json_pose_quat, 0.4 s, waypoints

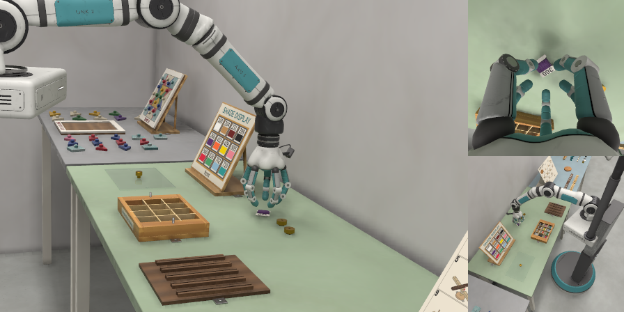R 688 259 909, 0 0 -100, -17 -99 0, 53, tips 0 -35 147, 32 -11 147, 20 28 147, -20 28 147, -32 -11 146. Base. Camera 515 -1425 1394, 5 98 -21, 100 -4 6
{"arm": {"position": [0.688, 0.259, 0.909], "rotation": [0.001, 0.996, -0.086, -0.001], "gripper": 0.053, "thumb": [0.000, -0.035, 0.147], "index": [0.032, -0.011, 0.147], "middle": [0.020, 0.028, 0.147], "ring": [-0.020, 0.028, 0.147], "little": [-0.032, -0.011, 0.146]}, "base": [0.000, 0.000, 0.000]}

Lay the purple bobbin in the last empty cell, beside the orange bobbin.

{"arm": {"position": [0.689, 0.263, 0.876], "little": [-0.032, -0.011, 0.147]}}
